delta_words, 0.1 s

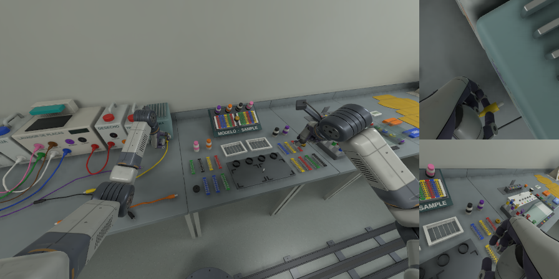R 342 384 398, -21 96 19, 67 0 74, 13, tips 17 28 106, 17 66 108, 6 44 74, -10 40 66, -22 39 60. L -228 542 567, 62 69 38, 68 -71 16, 0, tips 18 -38 105, 18 -60 107, 7 -45 63, -10 -43 56, -22 -42 51. Base. Head 0 43. Camera 580, 0 68 73, 100 0 0

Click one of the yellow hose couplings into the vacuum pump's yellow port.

R right 0t500500499i500500499m500500500r500500500l500500500 L left 3 up 1 away 16 tipaway 0t504474479i507529475m500500500r500500500l500500500 B500500500
